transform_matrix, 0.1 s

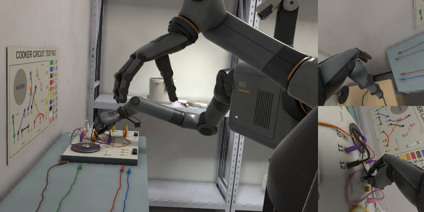R 474 -664 58, 43 -43 -80, 88 39 26, 0, tips 14 39 122, 24 58 124, 6 45 64, -14 43 56. L 546 186 372, 0 0 -100, -100 0 0, 96, tips 17 13 122, 29 -106 123, 6 -107 125, -18 -107 121. Base. Camera 769 811 468, -37 -91 -17, -93 36 8
right matrix: -0.199 0.882 0.427 0.474 0.817 0.390 -0.425 -0.664 -0.541 0.264 -0.798 0.058; gripper: 0.000; thumb: 0.014 0.039 0.122; index: 0.024 0.058 0.124; middle: 0.006 0.045 0.064; ring: -0.014 0.043 0.056
left matrix: 0.000 -1.000 0.001 0.546 -1.000 0.000 -0.003 0.186 0.003 -0.001 -1.000 0.372; gripper: 0.096; thumb: 0.017 0.013 0.122; index: 0.029 -0.106 0.123; middle: 0.006 -0.107 0.125; ring: -0.018 -0.107 0.121
base: 0.000 0.000 0.000

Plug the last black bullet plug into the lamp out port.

right matrix: -0.205 0.886 0.416 0.473 0.820 0.388 -0.422 -0.668 -0.535 0.255 -0.806 0.043; thumb: 0.022 0.061 0.113; index: 0.022 0.034 0.113; middle: 0.006 0.045 0.063; ring: -0.013 0.043 0.056
left matrix: 0.000 -1.000 0.000 0.547 -1.000 0.000 0.000 0.184 0.000 0.000 -1.000 0.372
